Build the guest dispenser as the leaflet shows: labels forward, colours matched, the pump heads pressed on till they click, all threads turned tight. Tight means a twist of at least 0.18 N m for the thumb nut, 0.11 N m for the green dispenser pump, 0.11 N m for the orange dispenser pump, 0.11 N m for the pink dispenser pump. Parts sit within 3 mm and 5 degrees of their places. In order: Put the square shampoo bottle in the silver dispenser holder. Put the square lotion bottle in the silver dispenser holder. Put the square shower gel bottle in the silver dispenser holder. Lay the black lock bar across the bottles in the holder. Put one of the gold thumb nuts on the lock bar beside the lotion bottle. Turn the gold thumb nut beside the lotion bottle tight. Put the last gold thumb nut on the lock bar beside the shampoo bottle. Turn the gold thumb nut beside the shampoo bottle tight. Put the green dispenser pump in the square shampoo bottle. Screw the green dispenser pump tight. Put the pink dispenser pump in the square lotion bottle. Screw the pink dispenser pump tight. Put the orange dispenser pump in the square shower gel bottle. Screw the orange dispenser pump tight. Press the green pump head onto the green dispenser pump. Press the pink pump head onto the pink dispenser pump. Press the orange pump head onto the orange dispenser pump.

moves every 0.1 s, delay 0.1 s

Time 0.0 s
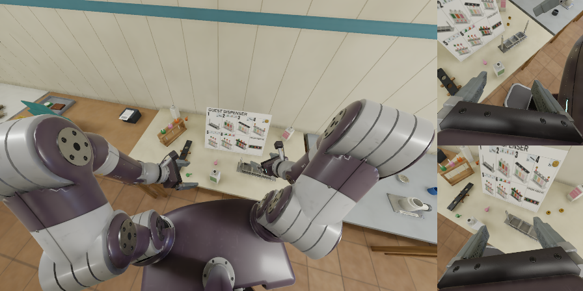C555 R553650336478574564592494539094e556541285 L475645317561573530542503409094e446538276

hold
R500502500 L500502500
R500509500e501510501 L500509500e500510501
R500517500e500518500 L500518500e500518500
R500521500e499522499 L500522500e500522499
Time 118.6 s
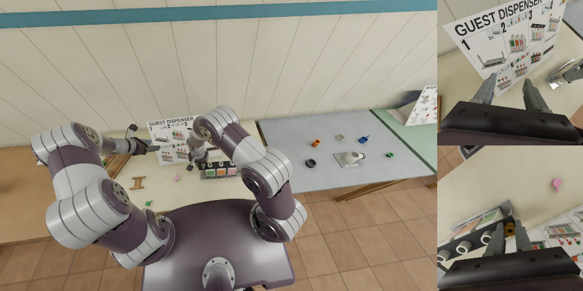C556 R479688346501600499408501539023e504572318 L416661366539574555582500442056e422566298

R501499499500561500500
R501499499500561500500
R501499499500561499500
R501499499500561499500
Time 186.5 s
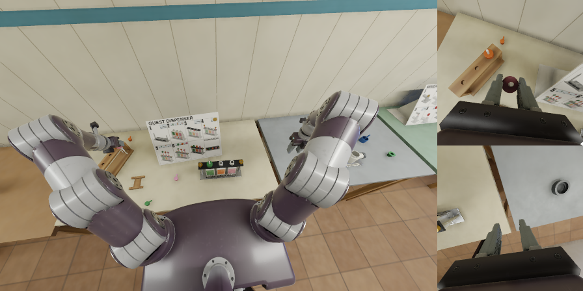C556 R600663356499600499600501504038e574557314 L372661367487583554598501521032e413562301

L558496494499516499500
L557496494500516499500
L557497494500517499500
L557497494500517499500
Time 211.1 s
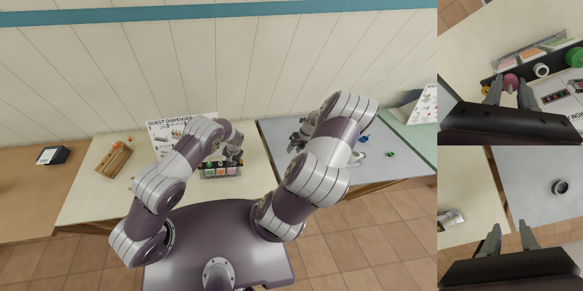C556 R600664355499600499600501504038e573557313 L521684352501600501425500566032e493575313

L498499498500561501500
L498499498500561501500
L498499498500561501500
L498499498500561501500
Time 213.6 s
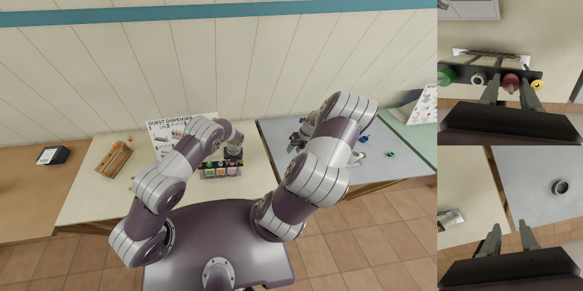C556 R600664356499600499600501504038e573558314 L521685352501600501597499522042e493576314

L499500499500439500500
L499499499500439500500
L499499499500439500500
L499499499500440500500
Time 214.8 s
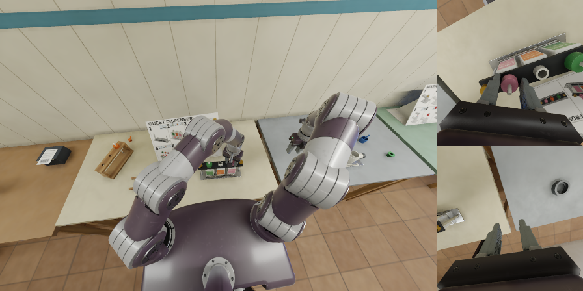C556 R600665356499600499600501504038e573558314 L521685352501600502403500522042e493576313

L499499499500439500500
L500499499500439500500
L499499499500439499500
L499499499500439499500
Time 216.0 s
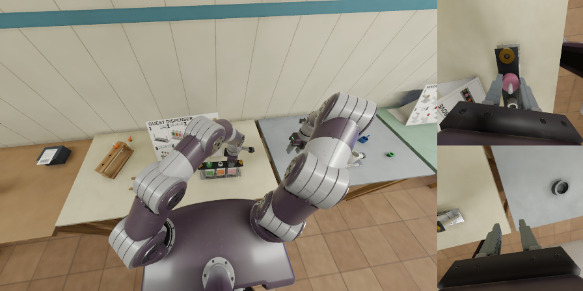C556 R600665355499600499600501504038e573558313 L521685352500600501469501405032e494576313

L499500498500558500500
L499499498500558500500
L499499498500557500500
L499499498500557500500
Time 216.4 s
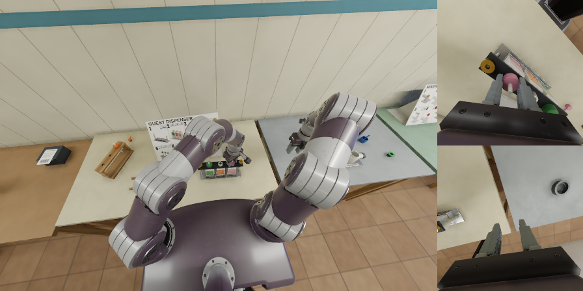C556 R600665355499600499600501504038e573558313 L521685352500600502408501461032e494576313

L499499497500558500500
L499499497499558500500
L498499497499558500500
L498499497499557500500
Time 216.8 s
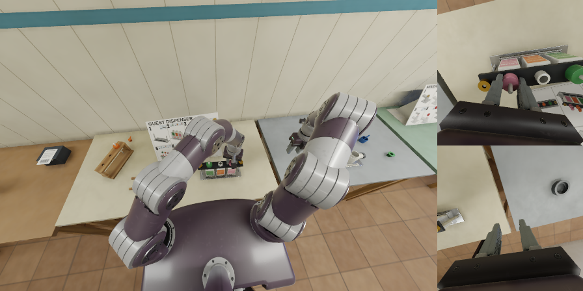C556 R600665355499600499600501504038e573558313 L521685352501600502410500543032e493576313

L498499497500558500500
L498499498500558501500
L498499498500558501500
L498499498500558501500
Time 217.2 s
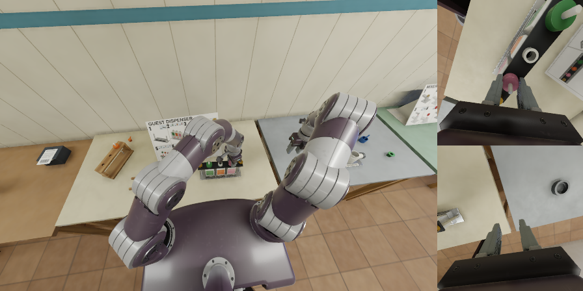C556 R600665355499600499600501504038e573558313 L521685352501600502474499596032e493576313

L498499498500557501500
L498499498499557501500
L498499499499558501500
L498499499500558501500
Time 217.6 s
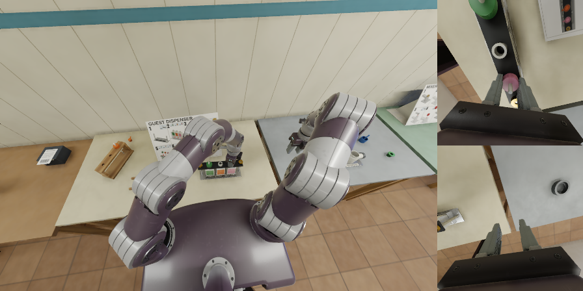C556 R600665356499600499600501504038e573558314 L521685352501600501546498589032e493576313

L498499498500558501500
L498499498500559501500
L498499498500559500500
L498499498500556500500
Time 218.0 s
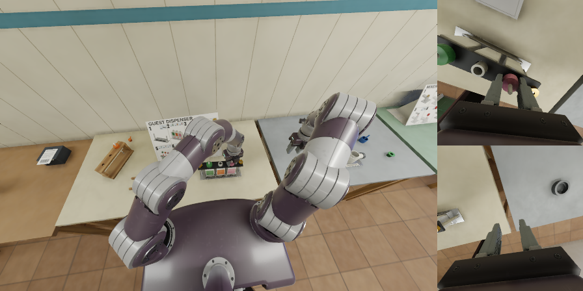C556 R600665355499600499600501504038e573558313 L521685352500600501599499515033e493576313

L498499498500542500500
L498499498500526501500
L499499499500513500500
L499499499
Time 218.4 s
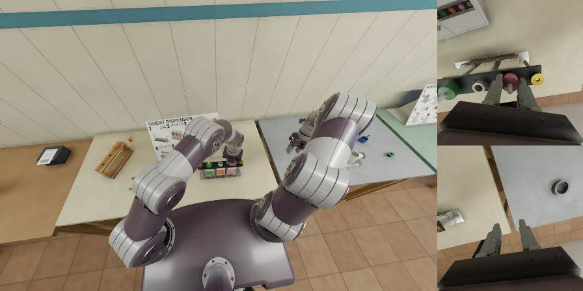C556 R600664356499600499600501504038e573558314 L521685352500600501596500473032e493577313

L499499499500502500500
hold
L499499499500501500512
hold
hold
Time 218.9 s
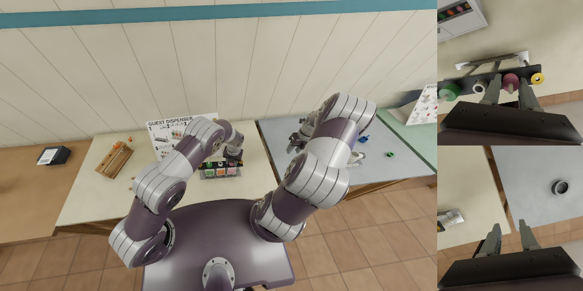C556 R600665356499600499600501504038e573558314 L521685352500600501596500472044e493577313

hold
L499497499500501500500
L499486499
L498474499500498500503
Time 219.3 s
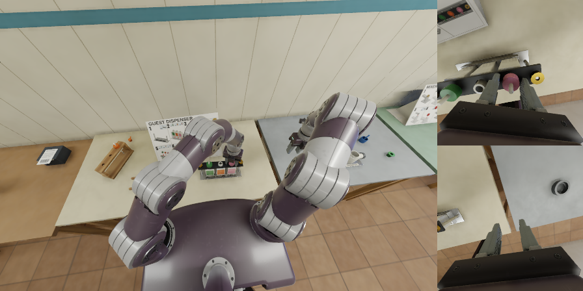C556 R600665355499600499600501504038e573558314 L521684352500600500596500471044e493576313

L490471501500486500500
L482474504500472500504
L475482507500462500500
L472488508500456500503
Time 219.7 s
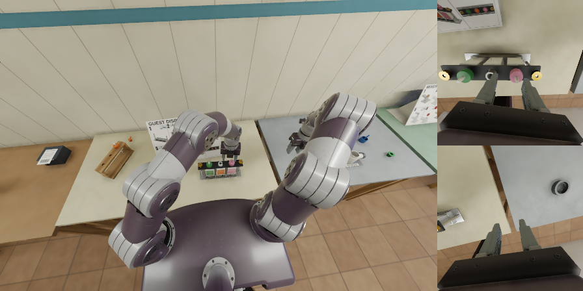C556 R600664356499600499600501504038e573558314 L515673354501600501600499506051e487567311

L470492508500454500500
L469493507499454501500
L467494506499454501500
L466496505500454501500
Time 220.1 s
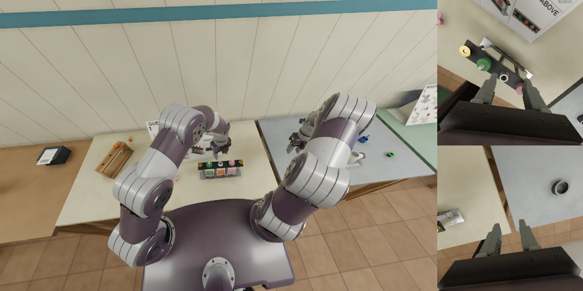C556 R600665355499600499600501504038e573558314 L502670357501600501573499568054e480564313

L466497504500454500500
L465498504500454500503
L464499504500454501500
L464499504500455501500
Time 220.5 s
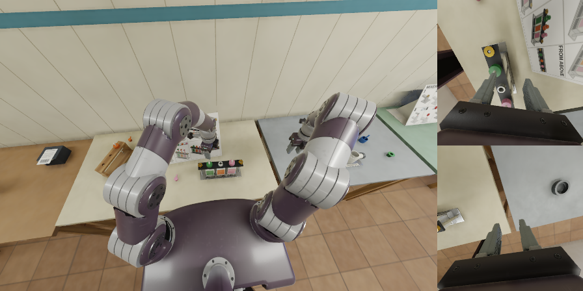C556 R600664356499600499600501504038e574558314 L487669359501600501514499599057e472561314

L464499504500455501500
L464499504500454500500
L463500503500454500500
L463499503500455500500
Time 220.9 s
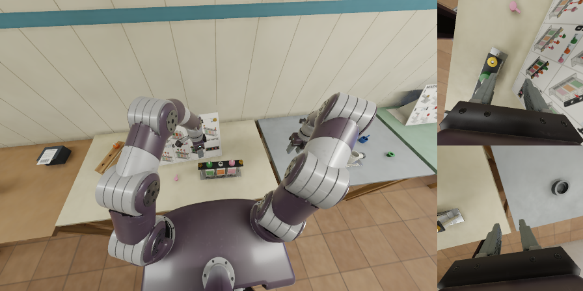C556 R600665355499600499600501504038e574559314 L472670361501600501449499586057e463561315

L463499503499454501500
L463499503499454501500
L462499502500454501500
L461499500500455501500
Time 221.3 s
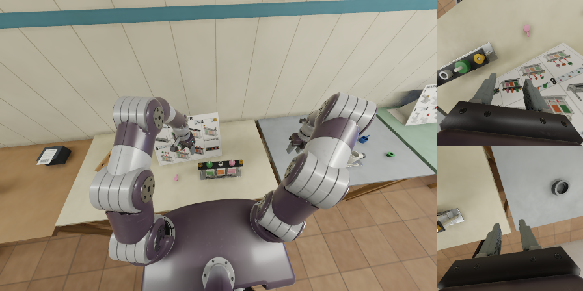C556 R600665355499600499600501504038e574559314 L456669363500600500406500534057e455561316

L460499499499455500500
L459499499499454500500
L458500497498454500500
L458500496498454500500
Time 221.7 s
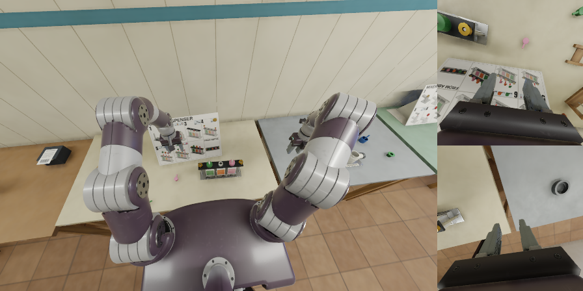C556 R600664355499600499600501504038e574559314 L439669363501600499405501468057e445561316

L457500496499454500500
L457499496499455499500
L457499495499455499500
L457500496499454499500
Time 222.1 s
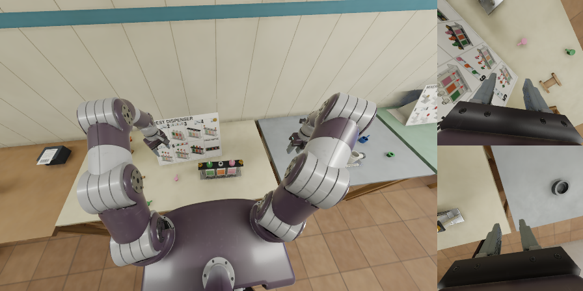C556 R600664355499600499600501504038e574559314 L421669361504600499447501415057e434563316

L457500496499454499500
L457499497499455498500
L457500497500455497500
L457500498501455496500
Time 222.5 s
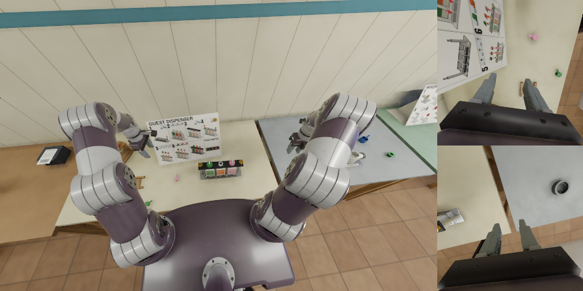C556 R600664355499600499600501504038e574559314 L403670360509600502512501401057e422566314

L456499500502455494500
L456500501504455493500
L455500502507456493500
L455500503509456492500
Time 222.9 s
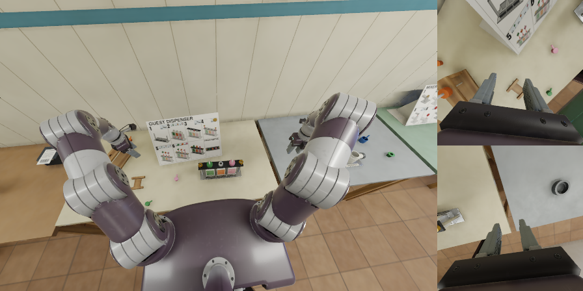C556 R600664355499600499600501504038e574559314 L384670360514598515571501430057e410570310

L453500505512457492500
L451501508515458494500
L449502513518460496500
L447503519521463498500
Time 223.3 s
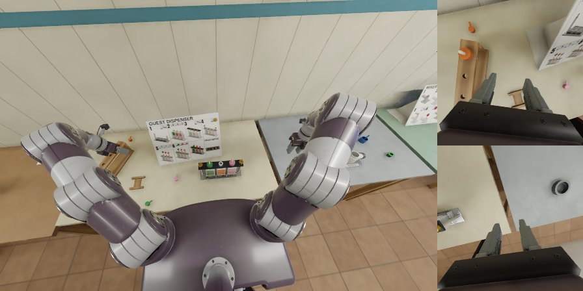C556 R600664356499600499600501504038e574559314 L363670364507590542599500484057e400576304

L449507525522470500500
L454509530521478502500
L465509530517487504500
L475506525513493504500
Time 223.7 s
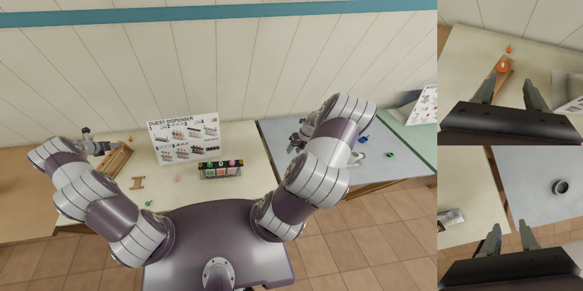C556 R600664356499600499600501504038e574559314 L344674376489575565598499518057e394589304

L487502514508497503500
hold
hold
hold
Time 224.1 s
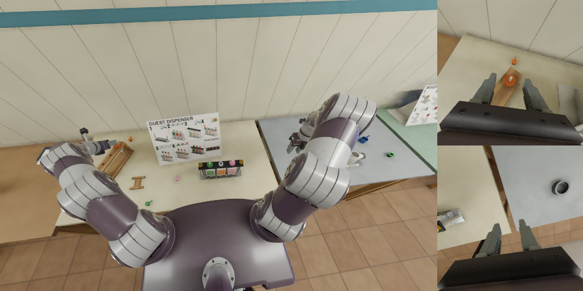C556 R601664355499600499600501504038e574558314 L340675379486570570598500521057e394594304

hold
hold
L502500501
L503499501
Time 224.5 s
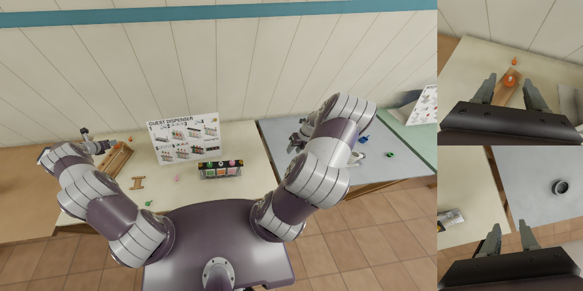C556 R600664356499600499600501504038e574559314 L341675380485570570598500521057e394594304

hold
hold
L501499499
hold
L501502500
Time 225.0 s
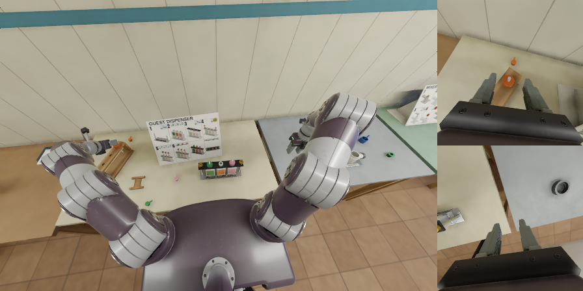C556 R600664355499600499600501504038e574559314 L341675380485570570598500520057e394594305

L500511503
L499520507
L498525509
L498525510
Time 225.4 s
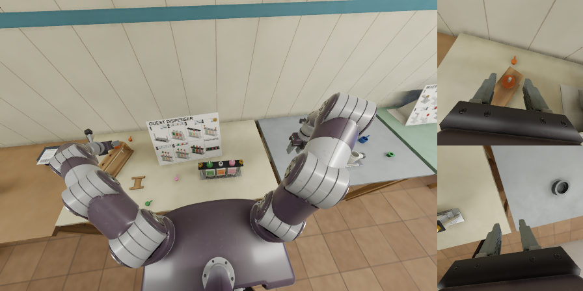C556 R600664356499600499600501504038e574559314 L341682383486570570598500520057e393602307

L499520509
Re500501501 L499512506e499514506
L500505502
L500501500
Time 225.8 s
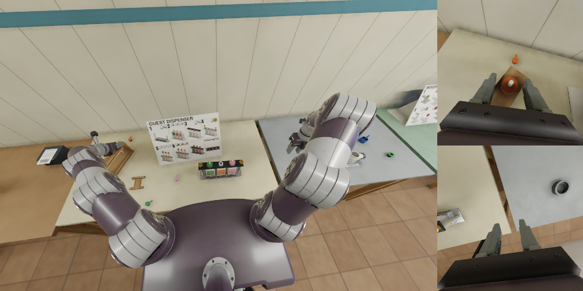C556 R600664355499600499600501504038e574559313 L340689386486570570598500520057e392609309

hold
hold
L501499499500499500460
L501499499500499500460
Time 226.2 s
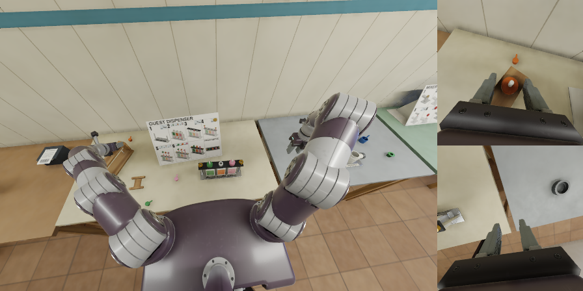C556 R600664355499600499600501504038e574559314 L340689386485570570598500521052e393609309

L501499499500500500460
L500499499500500500468
hold
L501492499
